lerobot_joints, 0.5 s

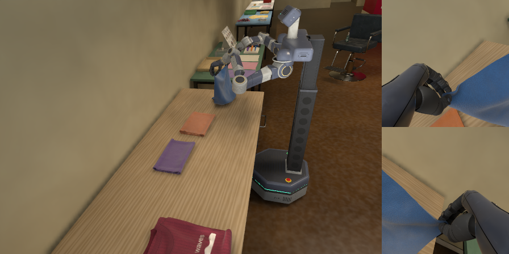R joints 54 97 -77 117 56 -79 69, 508 -178 1130, 22 -1 -98, 97 -5 22, 0, tips 14 41 123, 21 53 126, 4 52 125, -12 47 122, -28 49 109. L joints 32 82 -68 103 48 -82 50, 553 64 1132, 21 -6 -98, -95 23 -22, 0, tips 15 -43 122, 21 -59 125, 4 -57 125, -12 -53 122, -28 -55 109. Torso joints 618. Base. Camera 145 1799 1801, 30 -79 -54, -95 -30 -9
{"right_j1.pos": 53.9, "right_j2.pos": 96.7, "right_j3.pos": -77.0, "right_j4.pos": 117.4, "right_j5.pos": 55.7, "right_j6.pos": -79.0, "right_j7.pos": 69.1, "right_grip.pos": 0, "right_thumb_x.pos": 14.5, "right_thumb_y.pos": 40.8, "right_thumb_z.pos": 123.2, "right_index_x.pos": 20.5, "right_index_y.pos": 52.8, "right_index_z.pos": 126.0, "right_middle_x.pos": 4.1, "right_middle_y.pos": 52.5, "right_middle_z.pos": 124.9, "right_ring_x.pos": -12.2, "right_ring_y.pos": 47.2, "right_ring_z.pos": 121.8, "right_little_x.pos": -27.8, "right_little_y.pos": 49.3, "right_little_z.pos": 109.1, "left_j1.pos": 31.5, "left_j2.pos": 82.2, "left_j3.pos": -67.7, "left_j4.pos": 102.8, "left_j5.pos": 47.7, "left_j6.pos": -81.7, "left_j7.pos": 50.1, "left_grip.pos": 0, "left_thumb_x.pos": 15.3, "left_thumb_y.pos": -43.1, "left_thumb_z.pos": 122.2, "left_index_x.pos": 20.9, "left_index_y.pos": -58.5, "left_index_z.pos": 125.3, "left_middle_x.pos": 4.4, "left_middle_y.pos": -57.1, "left_middle_z.pos": 124.7, "left_ring_x.pos": -12.2, "left_ring_y.pos": -53.1, "left_ring_z.pos": 121.6, "left_little_x.pos": -27.6, "left_little_y.pos": -55.2, "left_little_z.pos": 108.7, "t1.pos": 618.1, "forward.pos": 0.0, "left.pos": 0.0, "turn_left.pos": 0.0}

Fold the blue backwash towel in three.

{"right_j1.pos": 53.1, "right_j2.pos": 97.5, "right_j3.pos": -75.7, "right_j4.pos": 115.4, "right_j5.pos": 56.9, "right_j6.pos": -79.5, "right_j7.pos": 68.0, "right_grip.pos": 0, "right_thumb_x.pos": 17.5, "right_thumb_y.pos": 57.8, "right_thumb_z.pos": 116.2, "right_index_x.pos": 19.7, "right_index_y.pos": 40.1, "right_index_z.pos": 120.9, "right_middle_x.pos": 4.8, "right_middle_y.pos": 48.4, "right_middle_z.pos": 122.7, "right_ring_x.pos": -12.2, "right_ring_y.pos": 47.7, "right_ring_z.pos": 121.7, "right_little_x.pos": -27.6, "right_little_y.pos": 49.8, "right_little_z.pos": 109.1, "left_j1.pos": 31.1, "left_j2.pos": 83.3, "left_j3.pos": -66.8, "left_j4.pos": 102.5, "left_j5.pos": 47.5, "left_j6.pos": -83.1, "left_j7.pos": 51.1, "left_grip.pos": 0, "left_thumb_x.pos": 17.2, "left_thumb_y.pos": -56.5, "left_thumb_z.pos": 116.6, "left_index_x.pos": 20.3, "left_index_y.pos": -48.6, "left_index_z.pos": 121.9, "left_middle_x.pos": 4.6, "left_middle_y.pos": -53.1, "left_middle_z.pos": 122.7, "left_ring_x.pos": -12.2, "left_ring_y.pos": -53.0, "left_ring_z.pos": 121.6, "left_little_x.pos": -27.6, "left_little_y.pos": -55.2, "left_little_z.pos": 108.7, "t1.pos": 618.5, "forward.pos": 0.0, "left.pos": 0.1, "turn_left.pos": 0.0}
